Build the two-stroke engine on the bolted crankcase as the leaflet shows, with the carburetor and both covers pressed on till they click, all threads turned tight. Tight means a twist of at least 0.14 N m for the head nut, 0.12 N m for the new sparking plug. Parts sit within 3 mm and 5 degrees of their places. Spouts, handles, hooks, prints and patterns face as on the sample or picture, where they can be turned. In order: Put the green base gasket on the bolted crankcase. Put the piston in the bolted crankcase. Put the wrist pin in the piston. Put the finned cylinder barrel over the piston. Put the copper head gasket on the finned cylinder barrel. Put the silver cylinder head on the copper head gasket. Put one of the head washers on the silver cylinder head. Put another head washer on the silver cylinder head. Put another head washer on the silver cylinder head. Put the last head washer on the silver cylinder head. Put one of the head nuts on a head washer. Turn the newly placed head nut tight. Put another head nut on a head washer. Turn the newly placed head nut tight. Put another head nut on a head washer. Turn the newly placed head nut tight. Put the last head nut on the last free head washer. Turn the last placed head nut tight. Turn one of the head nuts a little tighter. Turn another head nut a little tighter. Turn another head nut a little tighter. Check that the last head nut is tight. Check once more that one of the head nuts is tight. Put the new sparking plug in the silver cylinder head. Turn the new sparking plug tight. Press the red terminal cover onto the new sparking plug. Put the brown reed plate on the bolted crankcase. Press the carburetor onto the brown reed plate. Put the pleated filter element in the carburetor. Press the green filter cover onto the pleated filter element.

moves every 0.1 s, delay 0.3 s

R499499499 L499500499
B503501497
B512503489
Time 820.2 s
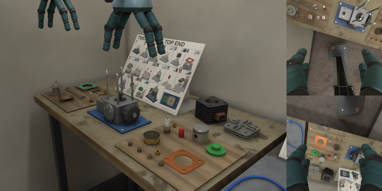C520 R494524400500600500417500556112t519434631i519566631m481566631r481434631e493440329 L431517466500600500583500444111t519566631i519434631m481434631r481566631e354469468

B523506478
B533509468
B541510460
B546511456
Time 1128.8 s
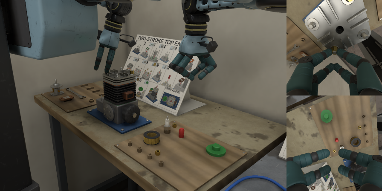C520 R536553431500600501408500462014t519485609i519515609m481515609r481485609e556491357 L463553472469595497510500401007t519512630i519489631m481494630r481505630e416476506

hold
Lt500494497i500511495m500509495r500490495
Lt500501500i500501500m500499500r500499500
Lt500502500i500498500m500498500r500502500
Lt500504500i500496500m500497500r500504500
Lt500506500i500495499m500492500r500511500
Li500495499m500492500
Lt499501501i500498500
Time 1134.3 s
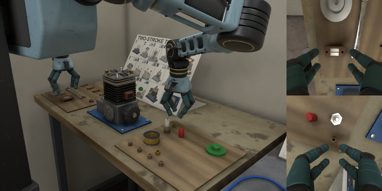C520 R530589457503600505413500550022t519481631i519520631m481519631r481481631e551510385 L414587517500600500576500565064t518540631i519460631m481460631r481540631e354490495

hold
L501499499
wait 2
R500501497503501498500e502496498
R499504496505501496500
R498511495508501495500
R497517494508501496500
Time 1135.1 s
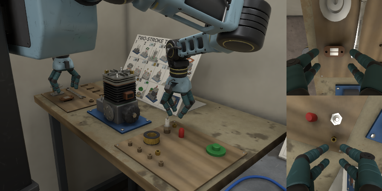C520 R530589457503600505413500550022t519481631i519520631m481519631r481481631e551510385 L415586517500600500576500565064t518540631i519460631m481460631r481540631e354490495

R498519495506500497500
R499516497
R500512499
R500508499
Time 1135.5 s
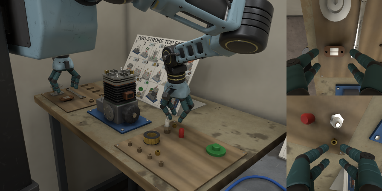C520 R530593456508599513414500551022t519481631i519520631m481519631r481481631e551511383 L415586517500600500576500565064t518540631i519460631m481460631r481540631e354490495

hold
hold
hold
Rt500506500i500494500m500495500r500505500
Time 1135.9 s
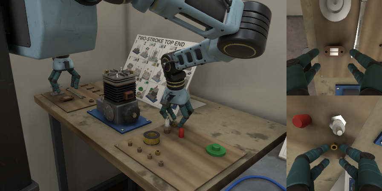C520 R530597456509598515414500551022t519481631i519519631m481519631r481481631e551513382 L415586517500600500576500565064t518540631i519460631m481460631r481540631e354490496

hold
Rt500506500m500495500r500505500
Rt500506500i500494500m500495500r500505500
Rt500506500i500494500m500495500r500505500
Rt500501499i500499499m500495500r500505500
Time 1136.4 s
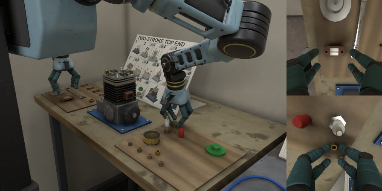C520 R530597456509598515414500551014t518486632i519516632m481515631r481485631e551513382 L415586517500600500576500565064t518540631i519460631m481460631r481540631e354490496

Ri500499499m500495500r500505500
Rm500495500r500505500
Rt500501500m500495500r500505500
Rt500504499i500494498m500496498r500505498
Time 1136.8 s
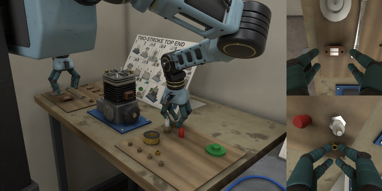C520 R530597456509598515414500551010t518488632i519514632m481510631r481490631e551513382 L415586517500600500576500565064t518540631i519460631m481460631r481540631e354490496

Rt500508497i500488496m500491495r500510495
Rt500511495i500483492m500486491r500515491
R500501499i500483493m500486492
Rt500510496
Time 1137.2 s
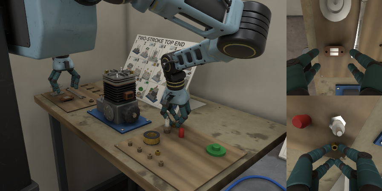C520 R530597456509598515414500551010t518488631i519514631m481506631r481493631e551513382 L415586517500600500576500565064t518540631i519460631m481460631r481540631e354490496

Rr500513493
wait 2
R501498499
R500494499
R500487499501493500500
R498480499501484500500t500507498i500488496m500491496r500509496
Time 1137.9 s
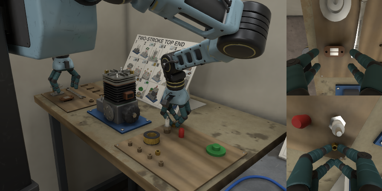C520 R529598456509598515414500551008t518489630i519513631m481506630r481495630e550513382 L415586517500600500576500565064t518540631i519460631m481460631r481540631e354490496

R496475499500472500500t500504499i500492498m500495498r500505498
R494473499500463500500i500492497
R492475500500458500500t500506498i500490496m500493497r500507497
R491476500500455500500t500507497i500488495m500491496r500509496e506482499
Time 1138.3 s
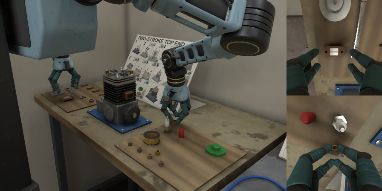C520 R529593456507598516409500541008t518489631i519513631m481506630r481494630e552511381 L415586517500600500576500565064t518540631i519460631m481460631r481540631e354490496

R491478501500454500500t500509497i500487495m500490495r500510495
R491480501500453500500t500510496i500486494m500488494r500512494
R491481501500453500500i500484493m500487493r500513493
R491482500500453500500t500511495i500483492m500486493r500514493
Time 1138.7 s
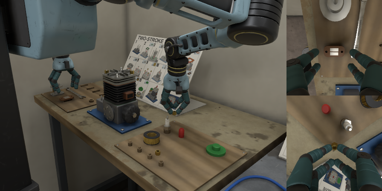C520 R526584456499598518400500492008t518489631i519513631m481506630r481494630e554506379 L415586517500600500576500565064t518540631i519460631m481460631r481540631e354490496

R490483500500453500500
R490484501500453500500
R490485501500453500500t500510496
R490485501500453501500
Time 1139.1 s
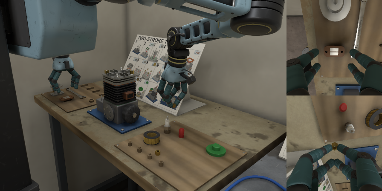C520 R523578457490598514419500441008t518489631i519513631m481506630r481495630e555502380 L415586517500600500576500565064t518540631i519460631m481460631r481540631e354490496

R490485501500453501500
R490486501500453500500e497493518
R490486501501453500500e497491518
R489487501501453500500
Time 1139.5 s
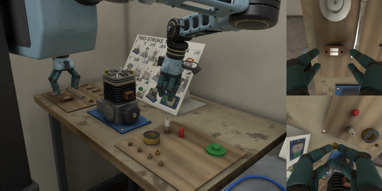C520 R520573457484598506463500407008t518489631i519513631m481506630r481495630e555499384 L415586517500600500576500565064t518540631i519460631m481460631r481540631e354490495

R489487501500453500500
R489487501500453500500
R489487501500453500500
R489488501500453500500
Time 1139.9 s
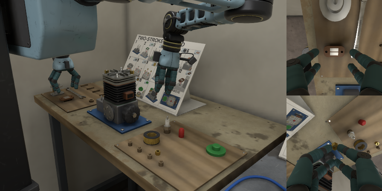C520 R516568458482598497518500402008t518489631i519513631m481506630r481495630e554497389 L415586517500600500576500565064t518540631i519460631m481460631r481540631e354490495

R489488500500453500500
R488488500500453500500
R488488500500453500500
R487488500500454500500
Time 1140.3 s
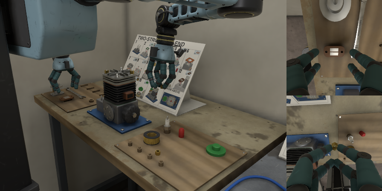C520 R512564458487598488567500426008t518489631i519513631m481506630r481495630e551495396 L415586517500600500576500565064t518540631i519460631m481460631r481540631e354490495

R488488501500454500500
R488488501500453500500
R487489500500453500500
R486489500500453501500e492489514
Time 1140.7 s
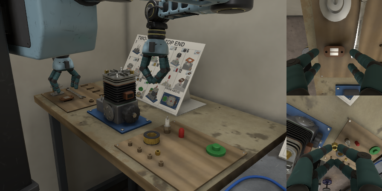C520 R508560459495598483596500473008t518489631i519513631m481506630r481495630e549493402 L415586517500600500576500565064t518540631i519460631m481460631r481540631e354490495

R486489500500454501500
R486489500500454500500
R485489500500453500500
R485489500500453500500
